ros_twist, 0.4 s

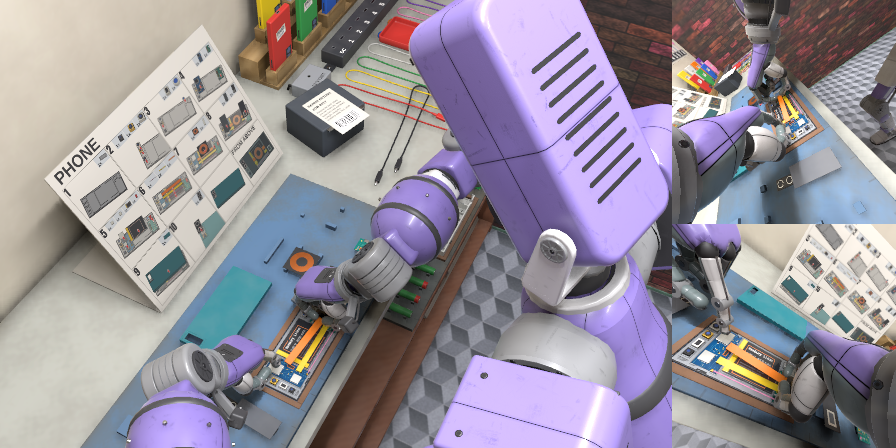R 408 -53 24, -5 0 -100, 99 -10 -5, 1, tips 18 34 106, 18 57 108, 7 44 64, -10 41 57. L 441 119 46, 0 4 -100, -1 100 4, 0, tips 33 -78 94, 29 -110 122, 5 -40 64, -10 -38 59. Base. Camera 91 491 1057, 29 -56 -78, -88 -47 0

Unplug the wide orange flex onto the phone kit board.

right_twist: {linear: {x: -0.001, y: 0.000, z: 0.021}, angular: {x: 0.00, y: 0.00, z: 0.00}}
right_gripper: {position: 0.000}
right_thumb: {thumb_x: 0.000, thumb_y: 0.000, thumb_z: 0.000}
right_index: {index_x: 0.000, index_y: 0.000, index_z: 0.000}
right_middle: {middle_x: 0.000, middle_y: 0.000, middle_z: 0.000}
right_ring: {ring_x: 0.000, ring_y: 0.003, ring_z: -0.002}
left_twist: {linear: {x: 0.000, y: 0.000, z: 0.000}, angular: {x: 0.00, y: 0.00, z: 0.00}}
left_gripper: {position: 0.000}
left_thumb: {thumb_x: 0.000, thumb_y: 0.000, thumb_z: 0.000}
left_index: {index_x: 0.000, index_y: 0.000, index_z: 0.000}
left_middle: {middle_x: 0.000, middle_y: 0.000, middle_z: 0.000}
left_ring: {ring_x: 0.000, ring_y: 0.000, ring_z: 0.000}
cmd_vel: {linear: {x: 0.000, y: 0.000}, angular: {z: 0.000}}
